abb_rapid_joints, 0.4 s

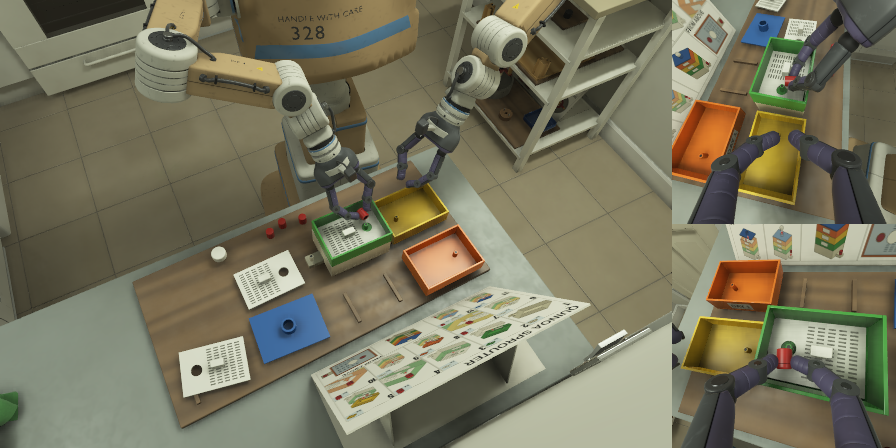R joints 108 17 -112 109 -49 -19 -106, 462 -53 109, 46 32 -82, 31 -93 -19, 12, tips 0 -14 146, 0 14 146. L joints 120 26 -127 111 -23 3 -158, 438 55 147, 26 -56 -79, -91 -41 0, 8, tips 0 13 146, 0 -12 146. Torso joints 508. Base. Camera 960 -238 988, -47 13 -87, 27 96 -1
T_ROB_R: MoveAbsJ [108.4,16.7,-112.1,109.2,-49.2,-18.7,-105.7], vmax, fine, tool0;
T_ROB_R: g_MoveTo 11.8;
T_ROB_R: Set_thumb [0.0,-14.0,145.7];
T_ROB_R: Set_index [0.0,14.4,146.0];
T_ROB_L: MoveAbsJ [119.9,25.8,-126.8,111.1,-22.7,3.0,-158.2], vmax, fine, tool0;
T_ROB_L: g_MoveTo 8.1;
T_ROB_L: Set_thumb [0.0,12.8,145.8];
T_ROB_L: Set_index [0.0,-11.9,146.3];
Set_torso [507.8];
Set_base [0.0,0.0,0.0];

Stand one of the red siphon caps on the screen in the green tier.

T_ROB_R: MoveAbsJ [109.2,16.8,-111.6,109.3,-49.9,-17.7,-105.2], vmax, fine, tool0;
T_ROB_R: g_MoveTo 0.0;
T_ROB_R: Set_thumb [0.0,-7.5,143.4];
T_ROB_R: Set_index [0.0,6.6,143.4];
T_ROB_L: g_MoveTo 8.0;
T_ROB_L: Set_thumb [0.0,12.4,146.1];
T_ROB_L: Set_index [0.0,-11.7,147.0];
Set_base [0.1,0.2,0.0];
